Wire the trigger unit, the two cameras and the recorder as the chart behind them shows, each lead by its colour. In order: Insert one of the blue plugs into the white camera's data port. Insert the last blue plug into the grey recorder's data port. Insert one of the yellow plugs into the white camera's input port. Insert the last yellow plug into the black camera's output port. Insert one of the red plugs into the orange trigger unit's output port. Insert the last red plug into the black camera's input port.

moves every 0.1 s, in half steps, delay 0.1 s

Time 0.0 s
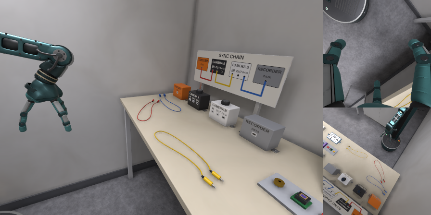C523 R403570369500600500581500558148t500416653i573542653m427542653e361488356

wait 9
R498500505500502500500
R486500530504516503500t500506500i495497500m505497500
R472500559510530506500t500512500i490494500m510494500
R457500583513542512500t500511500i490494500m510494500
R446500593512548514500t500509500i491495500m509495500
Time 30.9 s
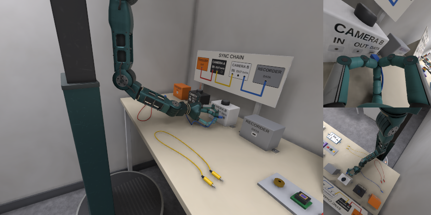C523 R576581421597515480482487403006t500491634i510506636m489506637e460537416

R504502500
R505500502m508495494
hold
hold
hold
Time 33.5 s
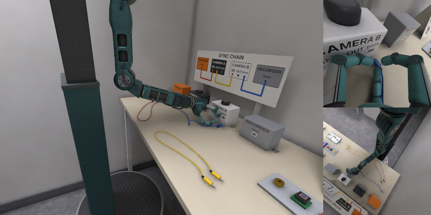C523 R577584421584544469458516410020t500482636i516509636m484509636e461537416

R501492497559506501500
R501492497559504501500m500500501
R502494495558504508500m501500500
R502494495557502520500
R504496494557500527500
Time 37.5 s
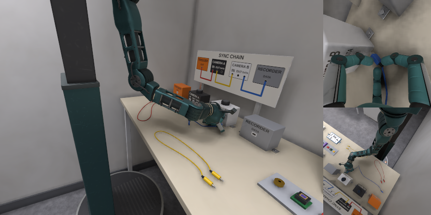C523 R577592417554574540440567456020t500482636i516509636m484509636e479535410

hold
hold
hold
R501504502t500504500i496498500m504498500
hold
Rt500504500
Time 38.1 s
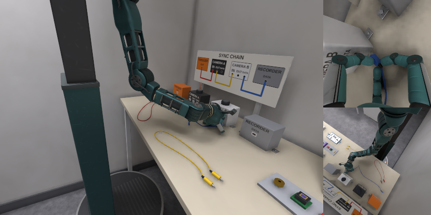C523 R578592417554574540440567456016t500484636i514508636m486508636e480535410

Rt500504500i496498500m504498500
Rt500499500i496498500m504498500
R498504501i496498500m500500501
Rt500502499i498499498m503498498
Rt500504498i496498496m504498496
hold
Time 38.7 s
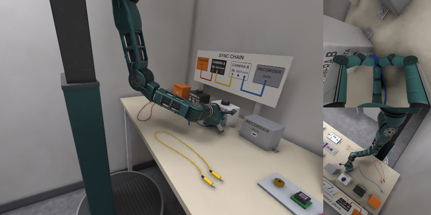C523 R577592417554574540440567456010t500485636i511506637m489506637e480535410

hold
R500502500i496498498
R497494499
R495484498
R491470496t500503499m505497497
R490462494i495497496
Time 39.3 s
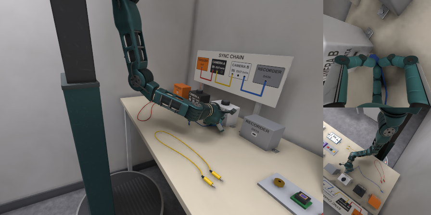C523 R577591417554574540440567456008t500488635i511506636m489506636e479535410

R493472495t500503499m506497496
Ri494497496
Rt500502500i495497497m505497497
hold
hold
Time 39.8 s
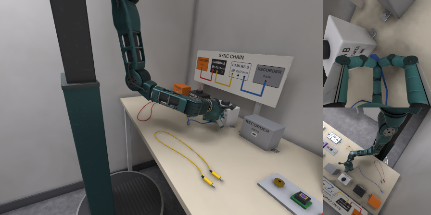C523 R575586416554574540440567456007t500489634i511506636m490506636e476536411

hold
R487486496487500488500
R473474491475500477500
R461466489463500467500
R458466488459500465500
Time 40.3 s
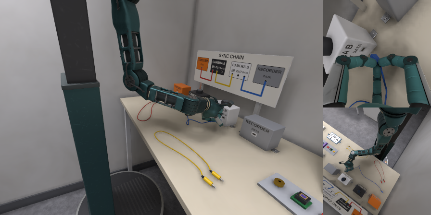C523 R573583415559573533445567451007t500489635i511506637m490506637e471536413

R456470489455500465500t500502499i494496496m506497496
R459474490454500467500
R465480493453500470500t500503499i493496495m507496495
R470484495451500471500
R478486500451498471500t500503498i492495494m508495494
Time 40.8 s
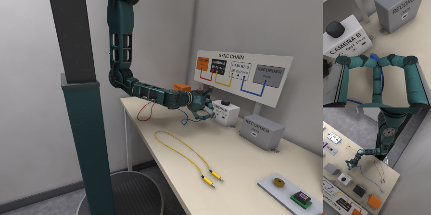C523 R564576411579561507463556426006t500490635i511506637m490506637e453536421

R484488504451496471500t500502499i494497496m506497496
R492492506450496472500
R497500508450496472500
R505508511451494474500
R512520514450494476500
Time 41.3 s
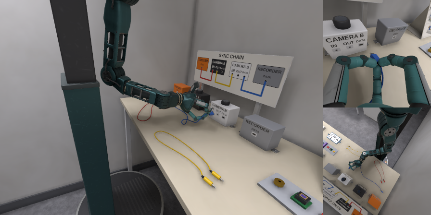C523 R560573412592538487476526406006t500490635i511506637m490506637e444534423

R519532519449492479500
R528542524451492483500
R541534526468494490500
R547522525
R540510520i493496495m507496495
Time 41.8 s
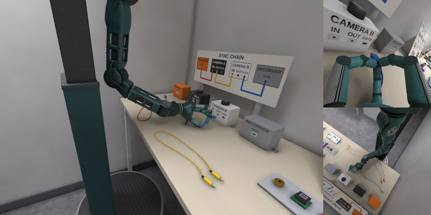C523 R566580417597516482483490402006t500490634i511506637m490506637e451536418

R528506515i494496496m506497496
hold
R504500503
hold
R500500500
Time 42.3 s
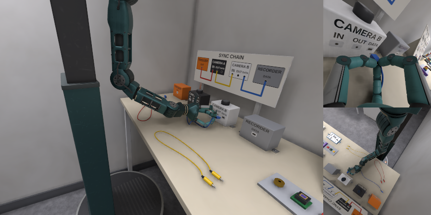C523 R572581420597515482483490402006t500490634i510506638m490506637e457536417

R501500502
R509498504499500498500
R515496508500500496500
R519498506
R515502503
R510504502
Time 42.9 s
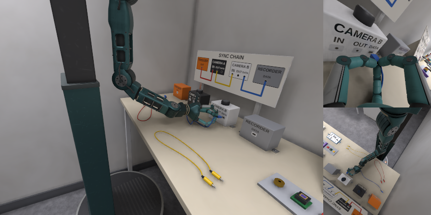C523 R575581421597514482483490402006t500490634i510506638m490506637e460537417

R507502501
R507502501
R505500502
Rt500502500i493496495m507496495
Rt500502499i492496494m508496494
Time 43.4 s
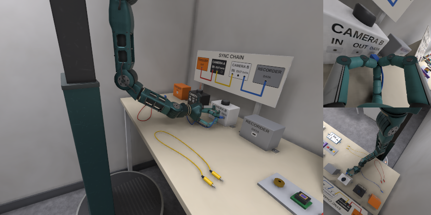C523 R577582421597514482483490402006t500491634i511506638m490506637e462537417

Rt500503499i492495493m508495494
hold
Ri492495494
R506500504t500502499i493496494
Rt500502500i493496495m507496495
R509504504501500506500t500501500
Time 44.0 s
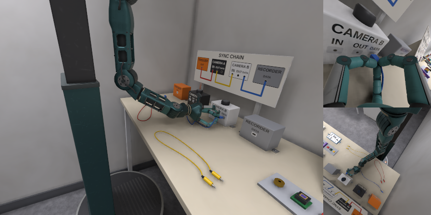C523 R577582421597514482483490402006t500491634i511506638m490506637e462537416

R509506504504502512500
R509506504506502515500i494496495m506496495
R510506506508504516500
R509504504506502512500i494496496
hold
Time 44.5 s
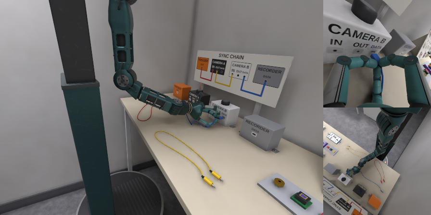C523 R577583421595525480481493402006t500491633i511506636m489507638e461537416

hold
Rt500500501m507496495
hold
hold
hold
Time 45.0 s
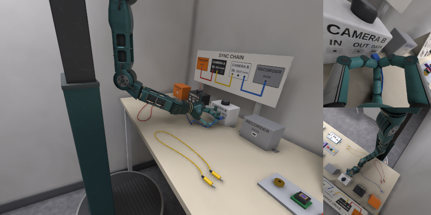C523 R577583421594526480482493402006t500491634i510506636m488507638e461537416

R507502505498500505500
R510502506496500509500
R510502506495500507500
hold
hold
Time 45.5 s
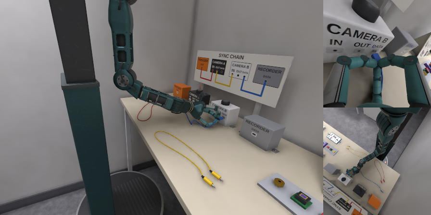C523 R577584421593530479481490402007t500491634i510506635m487507639e461537416

hold
R504496503498496492500
R498492501497494481500
R495490498496496475500
R494490496497496477500
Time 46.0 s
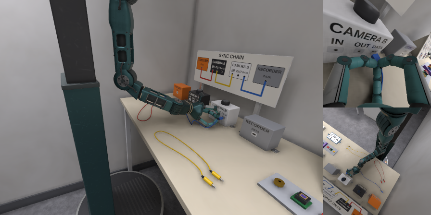C523 R577583421596522481483490402006t500491634i509505635m487508639e461537416

R486492491496498484500
R480496488t500501500
R482502491
R491500496
Rt500503501i498499502m503498501
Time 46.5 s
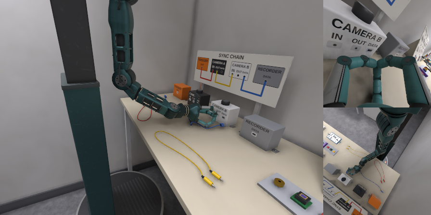C523 R574582420597513482483490402000t500491635i507504634m493504635e459537417

hold
Rt500504501i497498501
R494500496t500501499i498499499m503499498
R485500492t500503498i496498498m504497497
R486500494i496498497m505497496
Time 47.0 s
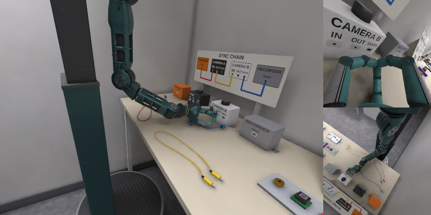C523 R573582419597513482483490402000t500492637i507504637m493504638e459536417

hold
Rt500505497i494497496m506496495
R500500500
R481496489t500502498i497498497m504498496
R458490479t500495499i503502499m497502498
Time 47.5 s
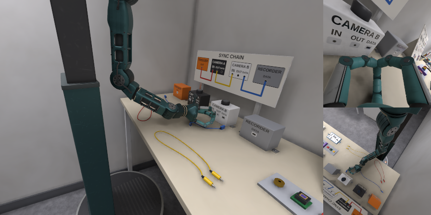C523 R571581418597513482483490402000t500492637i506504637m493504637e457536417

R442486471t500490500i509505500m492505499
R440484470t500490501m491505500
R448478473t500494501i507504501
R458466479
R460454478t500499499
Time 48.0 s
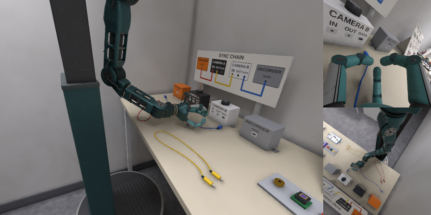C523 R558577412597513482483490402019t500482637i515509637m485509637e446534422

R455448478
R467462483
R485484492
hold
hold
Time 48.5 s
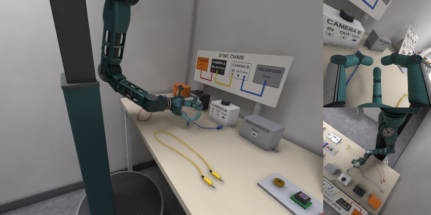C523 R550569408597513482483490402020t500481636i516509637m484509637e439532431

R502500499
hold
R503500501506500504500
R511504499521500510500
R521508496536500518500
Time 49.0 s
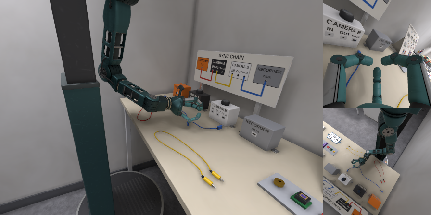C523 R551569408597515482483493402020t500481636i516509637m484509637e439532430

R529512494546500524500
R530512493552502527500
R529512496553502529500
R528512497553502529500
R528512497551502530500
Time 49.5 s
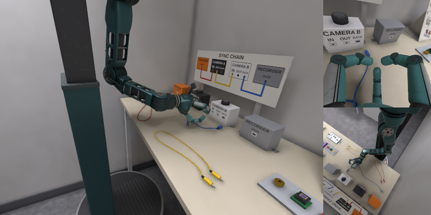C523 R557572407591541493480530407020t500481636i516509637m484509637e446534427

R529512496552502532500
R530512498550502533500
R529514499551504534500
R527516500550504535500
R528520502550504535500
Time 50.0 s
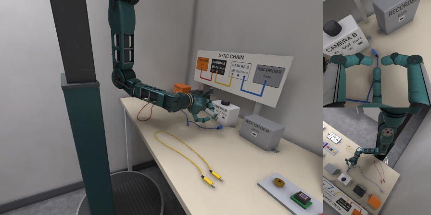C523 R564577407576563515464560428020t500481636i516509637m484509637e458536420

R529528503546504537500
R525534505541506535500
R521536505533506533500
R513530504523504524500
R508516503511502512500
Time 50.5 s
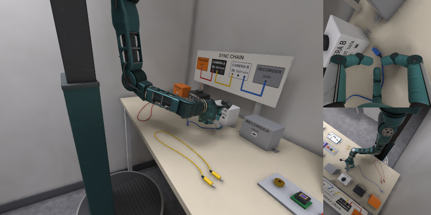C523 R570585409556574537442568454020t500481636i516509637m484509637e472536412

hold
hold
R498500501500500500500
R504504503500498500500
R519514511500496500500
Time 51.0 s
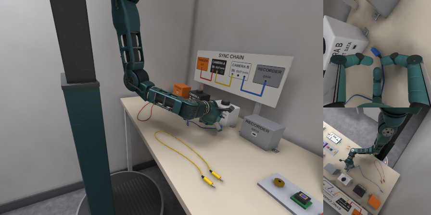C523 R571586409554574539440567456020t500481636i516509637m484509637e474536410

R529522517500494500500
R526524516
R514522511
R505518504
R501510502
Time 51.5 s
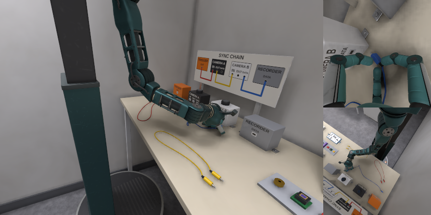C523 R576591412553574541441567455020t500481636i516509637m484509637e480535408

hold
R500502500
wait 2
Rt500505501i496498500m504498500
Ri495497500m505497500
R500504500t500505500
R500502500t500505500i495497500m505497500
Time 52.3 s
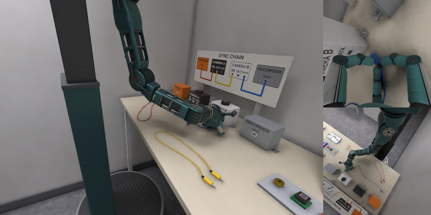C523 R576592412553574541441567455014t500485637i513508637m486508637e481535408

Rt500500499i499500500m505497500
Ri500500499
Rt500502498i496498497m503498497
Rt500505498i493496496m504498496
hold
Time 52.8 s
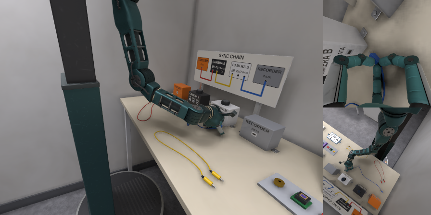C523 R575592412553574541441567455009t500485636i512507637m491505637e481535408

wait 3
Ri493496495m506497495
Rt500505498i492495494m507496494
R501494502
R501484502
R500470500
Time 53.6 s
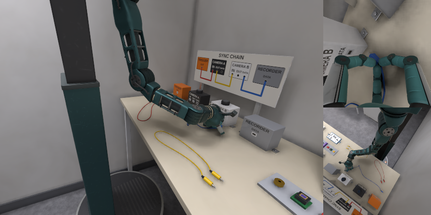C523 R576592412553574541441567455007t500488635i511506637m490506637e481535408

R500462500i491495494m508496494
R500472500
hold
hold
hold
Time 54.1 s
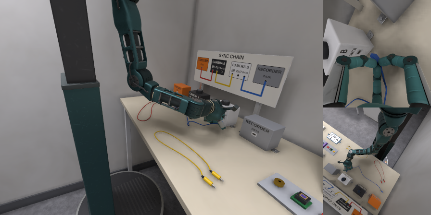C523 R576586412553574541441567455006t500490634i511506638m490506637e478535409

hold
R487486496489500488500
R471474492476500474500
R460468491465502466500
R457466491459504465500
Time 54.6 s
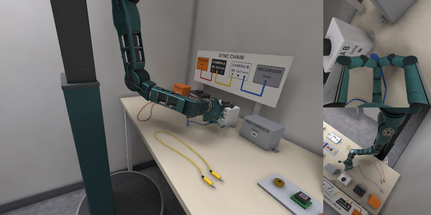C523 R573583411559573535447568449006t500490634i511506638m490506637e473536412

R456470493456504466500
R459474494454502467500
R466480499452502468500
R474482502453500470500
R481486507451500471500
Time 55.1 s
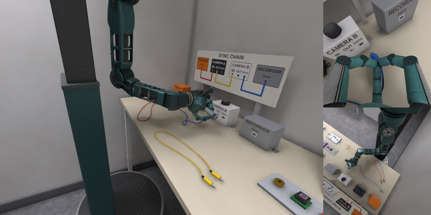C523 R564576409579561507464556426006t500490634i511506638m490506637e454536421

R487488509451500471500
R490494512450498472500
R495498512450498472500
R501508515449496475500
R507518519448496477500
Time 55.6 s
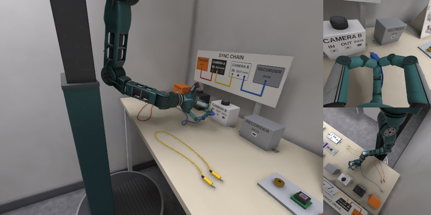C523 R561572411592537486475526407006t500490634i511506638m490506637e444534423

R517532525446494483500
R526542529449492488500
R538536530467494492500
R545522526
R540510520
